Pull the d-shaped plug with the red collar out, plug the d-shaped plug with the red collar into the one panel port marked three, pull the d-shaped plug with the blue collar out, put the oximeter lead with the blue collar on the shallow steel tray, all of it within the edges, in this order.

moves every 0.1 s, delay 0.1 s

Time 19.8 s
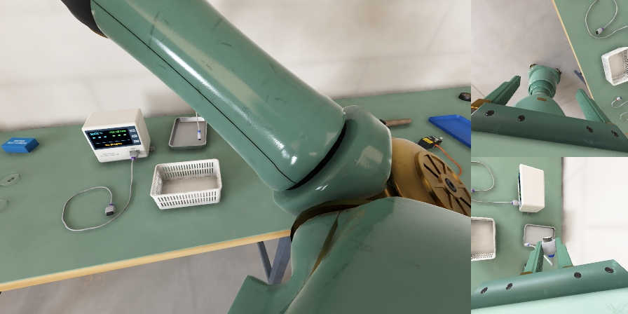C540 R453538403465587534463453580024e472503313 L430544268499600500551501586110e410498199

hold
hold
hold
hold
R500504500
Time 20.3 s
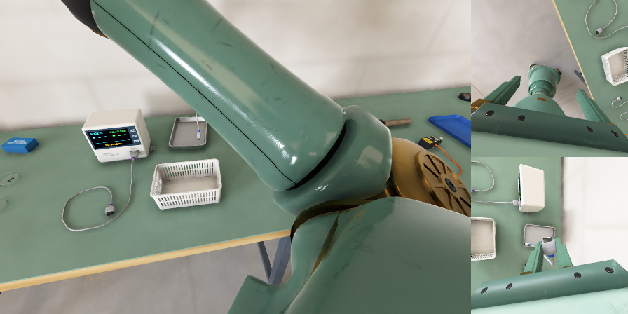C540 R453538403465587534463453580024e472503313 L430544268499600500551501586110e410498199

R499509500
R497517501
R496524502
R495530503501497499500
R495532504501493499500
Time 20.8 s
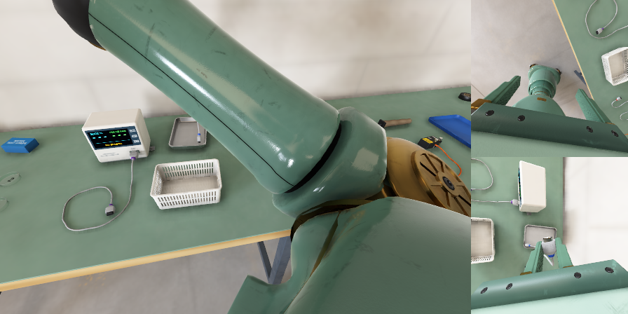C540 R451545404465587534463453580024e470507313 L430544268499600500551501586110e410498200

R495531503501489499500
R496530503501485499500
R496528502501483499500
R496527502501482499500e507505516
R496526502502481499500e508504515
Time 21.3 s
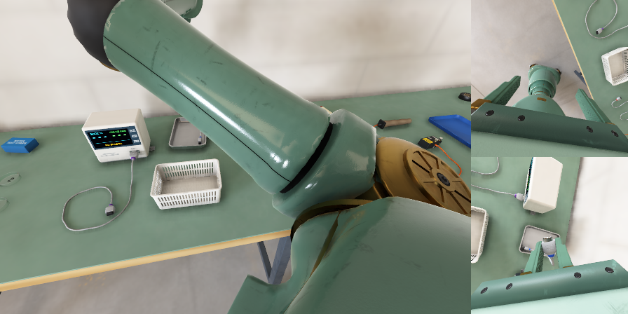C540 R449562406460587527445453569024e469513318 L430544268499600500551501586110e410498199

R497525503502481499500
R498526503502482499500
R498526503503482499500
R498527503503482499500
R499529503504483498500
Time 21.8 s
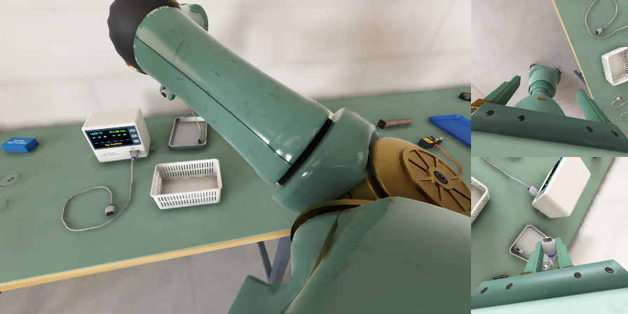C540 R447576407455588515424453545024e473517327 L430544268499600500551501586110e410498199

R500533503505485498500
R500536502505487498500
R501537501506490498500
R502538501506493498500
R503538500506497498500
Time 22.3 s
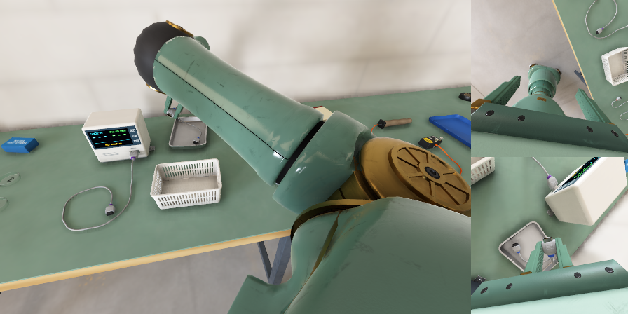C540 R446594409455589511413454519024e475527333 L430544268499600500551501586110e410498199

R504538499506500499500e495516498
R504534498505502499500
R505529498503502499500
R504521499502502499500
R502513499
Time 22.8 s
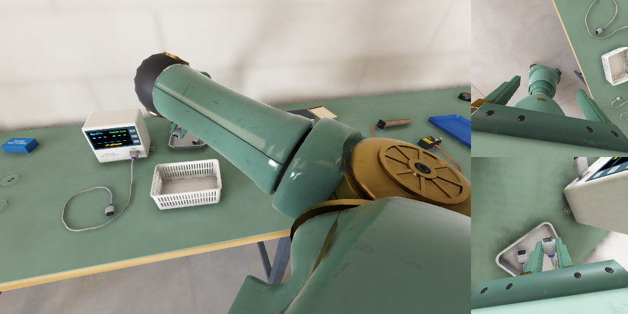C540 R448613409457589518412455514024e473537332 L430545268499600500551501586110e410498200

R500505499
hold
hold
hold
R501500500502498500500
R501501500503495500500
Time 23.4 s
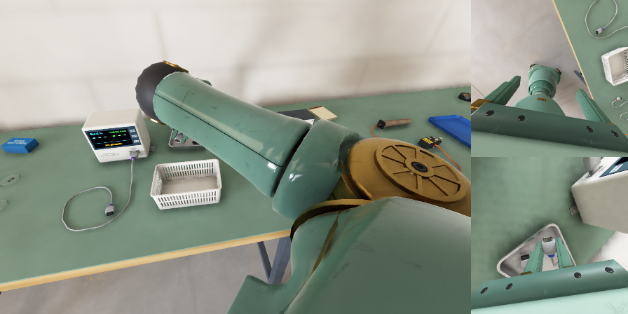C540 R448617409458589519412455515024e472539332 L430545268499600500551501586110e410498199

R501503499504491499500
R501504499505488499500
R501504500505490499500
R501502500503493500500
hold
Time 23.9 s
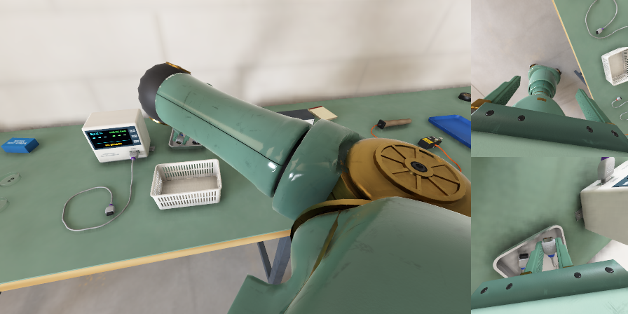C540 R448619409456588519410456497024e473540333 L430545268499600500551501586110e410498199

R501500499501499500500
hold
hold
R500499500500500500510
hold
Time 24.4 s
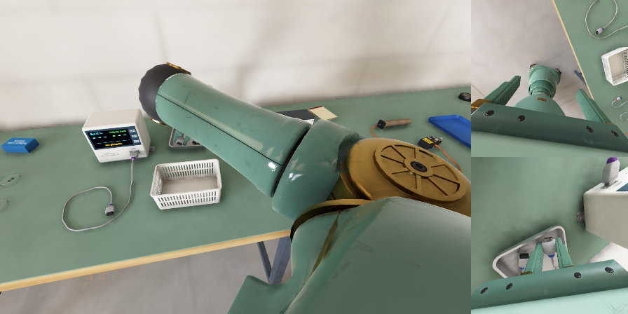C540 R449619409456588519410456494024e473540333 L430545268499600500551501586110e410498200

hold
hold
hold
R500495500
R500490500
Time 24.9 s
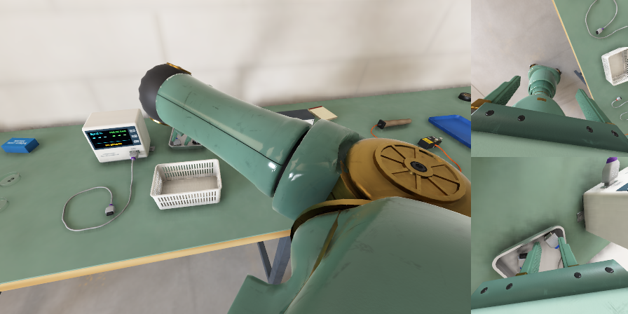C540 R449619409456588519410456494034e473540333 L430545268499600500551501586110e410498199

R500482500
R501476501
R500469506
R499464513500500500536
R499460522
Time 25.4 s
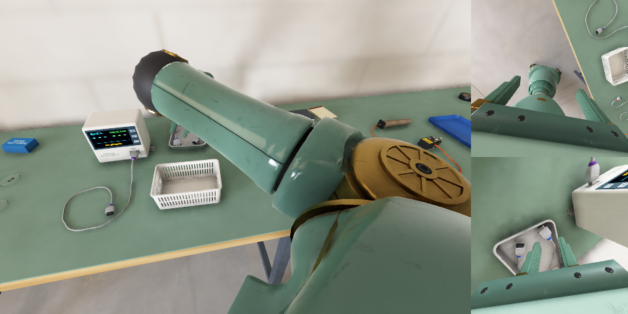C540 R448609410456588519410456494034e473534332 L430545268499600500551501586110e410498200

R499459528
R498460530
R498463529
R499472522
R499482514500500501500
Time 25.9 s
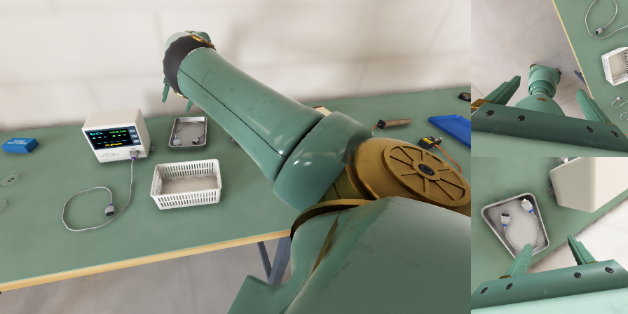C540 R447589424456588519410457494070e484532342 L430545268499600500551501586110e410498199

R499492507
hold
hold
hold
hold
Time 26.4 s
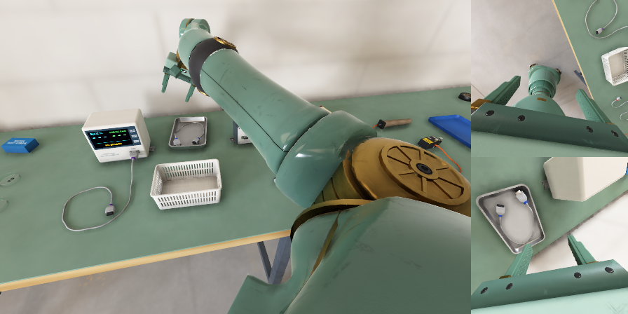C540 R447585427456588519410456494070e490534347 L430545268500600500551501586110e410498199

hold
hold
hold
hold
hold
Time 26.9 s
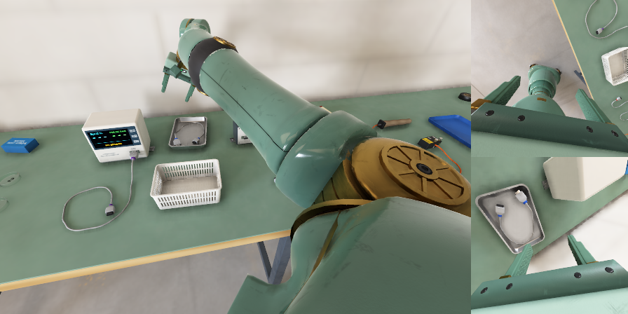C540 R447584427456588519410456494070e490534347 L430545268499600500551501586110e410498199

hold
hold
hold
hold
hold
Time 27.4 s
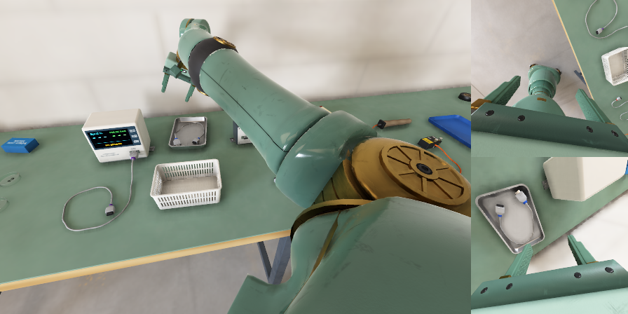C540 R447584427456588519410456494070e490534347 L430545268499600500551501586110e410498199

done
